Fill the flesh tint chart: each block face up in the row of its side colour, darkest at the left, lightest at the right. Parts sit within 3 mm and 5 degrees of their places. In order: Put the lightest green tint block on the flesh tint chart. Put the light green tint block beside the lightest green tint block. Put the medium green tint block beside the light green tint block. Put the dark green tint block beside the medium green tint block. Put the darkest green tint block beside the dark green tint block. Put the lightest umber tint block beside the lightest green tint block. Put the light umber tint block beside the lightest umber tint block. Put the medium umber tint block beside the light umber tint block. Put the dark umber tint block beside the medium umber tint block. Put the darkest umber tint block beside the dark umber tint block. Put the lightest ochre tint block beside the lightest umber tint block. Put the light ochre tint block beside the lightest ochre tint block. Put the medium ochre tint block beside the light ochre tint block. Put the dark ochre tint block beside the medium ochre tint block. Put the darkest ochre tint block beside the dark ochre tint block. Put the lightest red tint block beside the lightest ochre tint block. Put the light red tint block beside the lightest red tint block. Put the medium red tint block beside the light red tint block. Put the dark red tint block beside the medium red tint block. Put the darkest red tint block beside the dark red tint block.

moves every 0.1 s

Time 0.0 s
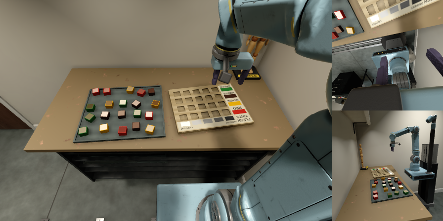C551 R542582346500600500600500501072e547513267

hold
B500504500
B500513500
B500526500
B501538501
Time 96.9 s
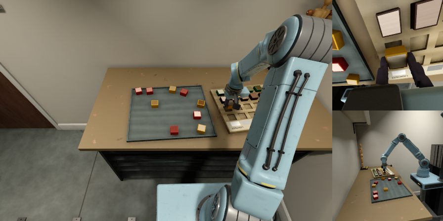C551 R580649381500600500599499513035e571539325

hold
hold
R499505500501500500500
R499509499503500500500
R499510499
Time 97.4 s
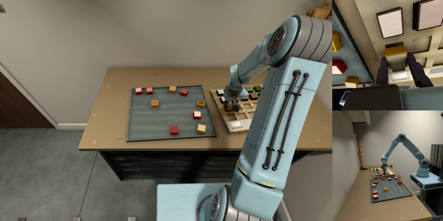C551 R579652381501600503599499513035e571539326

R500509499
R500509500
R500507500
R500506500
R500506500500500500511
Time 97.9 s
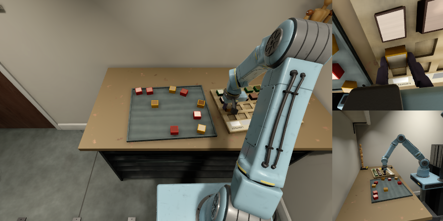C551 R579656381501600503599499514035e571541328

hold
hold
hold
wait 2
R499496500
R498491500
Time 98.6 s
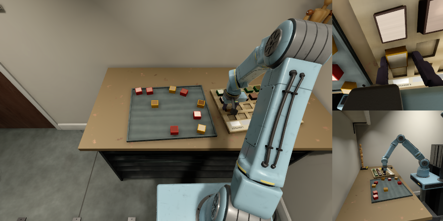C551 R579656381501600503599499513046e571541328

R498483499
R496477497
R484477488500503501500
R470483478500507501500
R460489470499510500500
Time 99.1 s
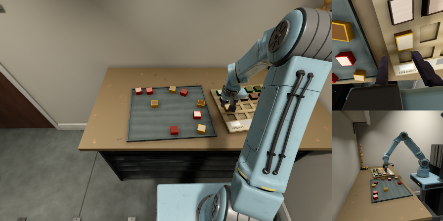C551 R572646376500600503600500508046e566533320

R457495468499513500500
R455499467499514500500
R455502467499515501500
R458504469498515501500
R465506473498514500500
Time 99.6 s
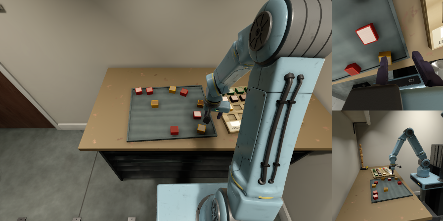C551 R548645358500600501598500482046e550526312

R473507481499510500500
R483508488500506501500
R493506494
R498502498499501500500
hold
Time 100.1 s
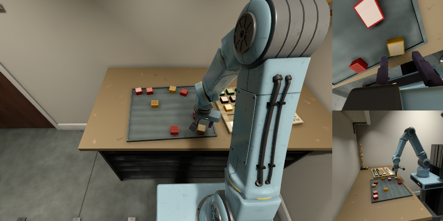C551 R540648352500600500596500471046e544526312

hold
R500509500
R500518500
R500520500
R500516500
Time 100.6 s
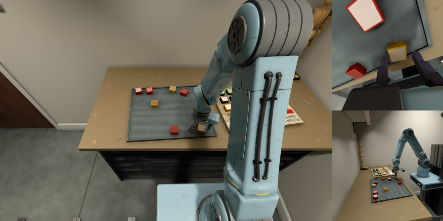C551 R540653352500600500596500471046e544529317

R500511500
R500507500
R500504500
hold
hold
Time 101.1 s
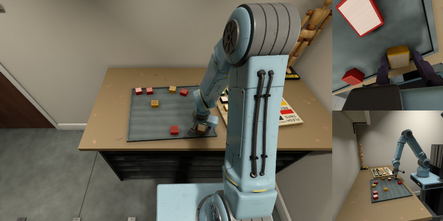C551 R540658352500600500596500471046e543532320

R500499500500499500460
R500499500500499500460
R500500500500500500460
R500500500500500500462
hold
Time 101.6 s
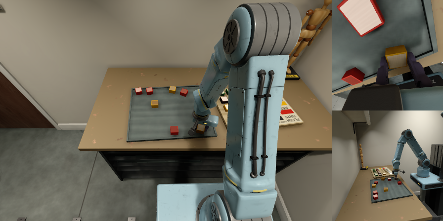C551 R540658352500600500596500472035e543531320

hold
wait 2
R500490499
R502480501
R511475506500498500500
R522475514500496500500
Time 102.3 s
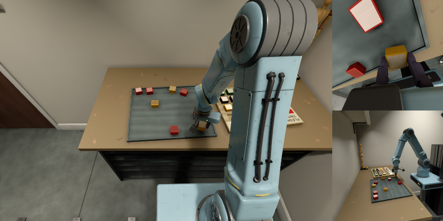C551 R542650353500600500596500473035e545528314

R533481520500494500500
R540488524500491500500
R544494525500491500500
R545497526500491500500
R545499526500490499500
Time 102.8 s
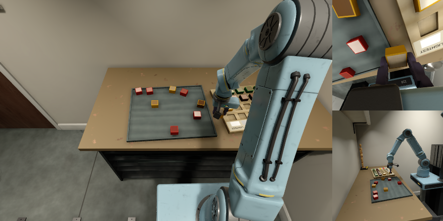C551 R561644364500600500599500486035e559529316

R545499526500490499500
R544500526501491500500e530514511
R542502525501491500500e530516512
R539506522500491499500
R532509519500491499500
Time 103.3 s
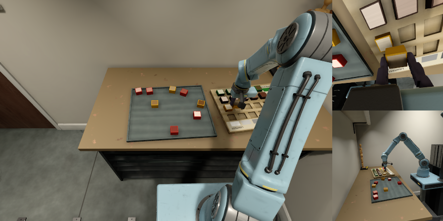C551 R585645378500600500600500504035e574537322

R522511514500493500500
R513511508500496500500
R505507503
hold
hold
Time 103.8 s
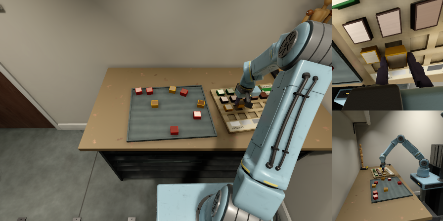C551 R593649383501600500599499513035e579542326

hold
R499505500501499500500
R499510500501498501500
R500511500501499501500
R501510500
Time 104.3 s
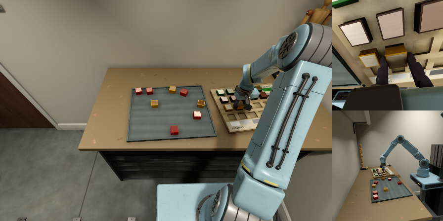C551 R593653383500600501599500515035e580543327

R500508500
R500507500
R500506500
R500506500500500500511
R500503500
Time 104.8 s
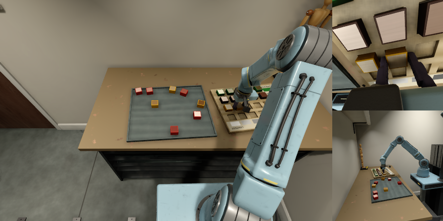C551 R593657383500600501599500514043e580545329

hold
hold
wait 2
R499497500
R498491499
R498483499
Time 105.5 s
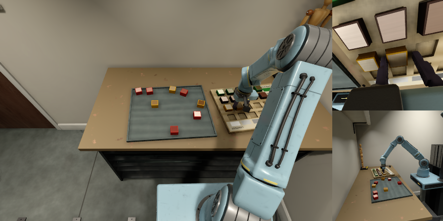C551 R593655383500600501599500514046e580544328

R496478501
R484478507500501500500
R468481514500502500500
R457488518499504500500
R453494520499506500500
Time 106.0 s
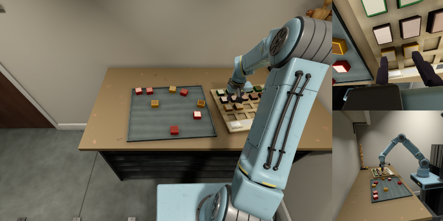C551 R581645388500600501599500511046e571540327

R451498521500506500500
R450500521500506500500
R451501520500506500500
R450501521500506501500
R451500521500506501500
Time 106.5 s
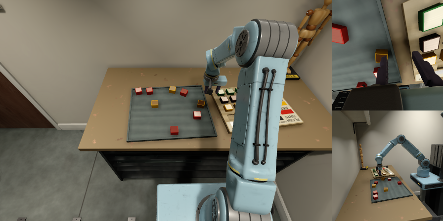C551 R554644399500600500600500499046e556544334

R451500521500506500500
R450501521500506500500
R451501521500506500500
R451501521500505500500
R452502520500505500500
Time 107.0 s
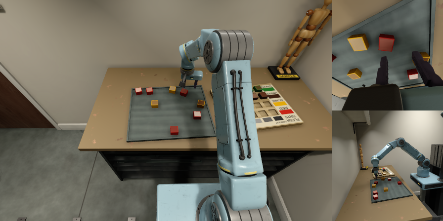C551 R527645411500600500599500488046e539553342

R457504518500506500500
R462505516500506500500
R472507512501505501500
R483508507
R492505504500501500500
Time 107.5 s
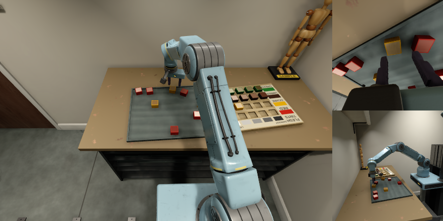C551 R509648419500600500598500479046e528563347

hold
hold
hold
R499509500
R499518500
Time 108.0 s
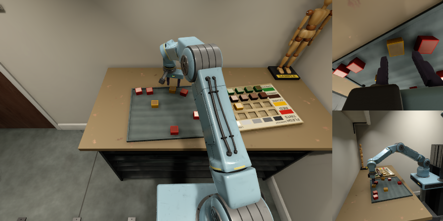C551 R508650419500600500598500479046e527565348

R499520500
R500516500
R500512500
R500508500
hold
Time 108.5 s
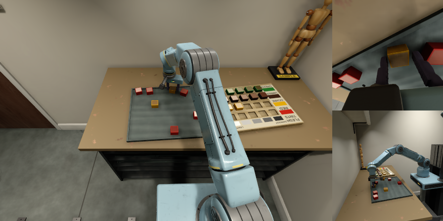C551 R508657419500600500598500479046e527568349

hold
R500500500500500500460
R500500500500500500460
R500500500500500500460
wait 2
R500500500500500500460
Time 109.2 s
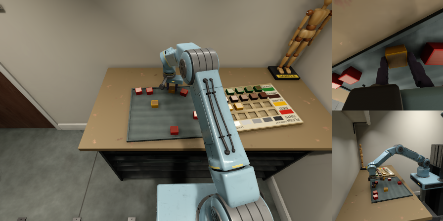C551 R508658419500600500598500479036e527568349

R500500500500500500464
hold
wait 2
R500489500
R503477499500499500500
R515473494
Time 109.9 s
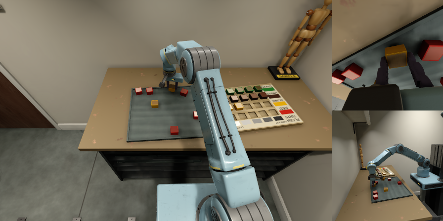C551 R508653419500600500598500479035e527566348

R530476490500498500500
R543482486500496500500
R549489483500495500500
R552496483500495500500e535480489
R552498483499495500500
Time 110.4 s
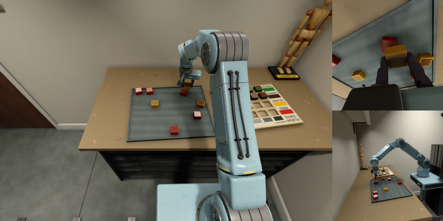C551 R531645411500600501599500486035e542552341

R552499483499495500500
R552499482500495500500
R553499482500495499500
R552499482500495499500
R552498483500495500500
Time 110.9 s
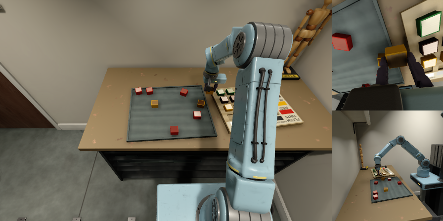C551 R556644402500600500600500495035e558545335

R553499482500495500500
R552499483500495500500
R552499483499495500500
R552500483499495499500
R550502483500495499500
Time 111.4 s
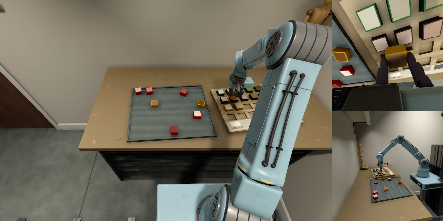C551 R585644393500600499600500505035e574543329

R547505484500495500500
R541509486500495500500
R528512491
R517513495500498499500
R507508498
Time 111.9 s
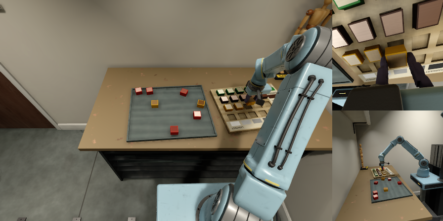C551 R606649385501600500599500513035e585545326

hold
hold
hold
R500505500500500501500
R500510499499499501500
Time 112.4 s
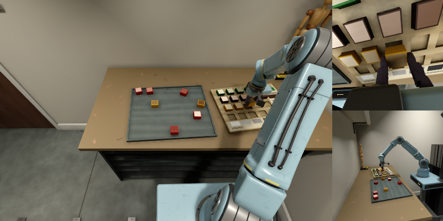C551 R607650385501600500599500513035e586546327

R500512499
R500509500
R500508500
R500507500
R500506500
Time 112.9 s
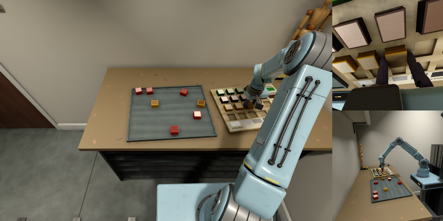C551 R607655385500600499599500514035e587549329

R500505500500500500511
hold
hold
hold
hold
hold
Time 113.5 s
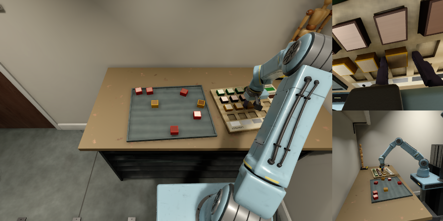C551 R607656385500600499599500514046e587549329

R499496500
R498491500
R498483500
R496477500
R480477501500501500500
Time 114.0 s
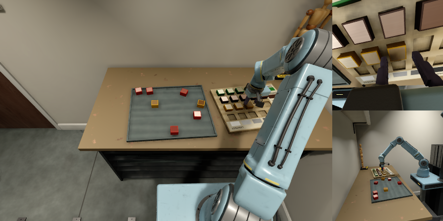C551 R606650385500600499599500514046e585546327

R461482501
R449489502500501500500
R445495502
R443499503500501500500
R443500503500502500500
